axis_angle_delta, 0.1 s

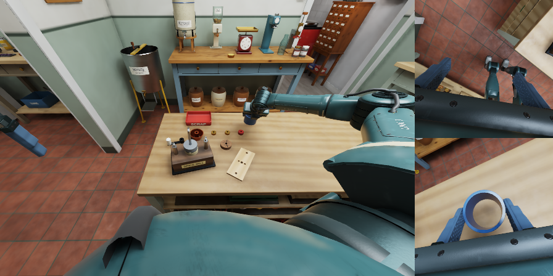R 572 -486 85, 52 -34 -79, -56 -83 -1, 68. L 421 292 300, 0 0 -100, 0 -100 0, 110. Base. Head -23 46. Camera 104 -32 532, 64 -27 -72, -39 -92 0

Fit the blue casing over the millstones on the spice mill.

right position: -0.7 2.6 4.4; rotation: 0.01 0.02 1.00 3.1; gripper: 5.7
left position: 0.0 0.0 0.0
base: 0.0 0.0 0.0
head: 0.1 0.0
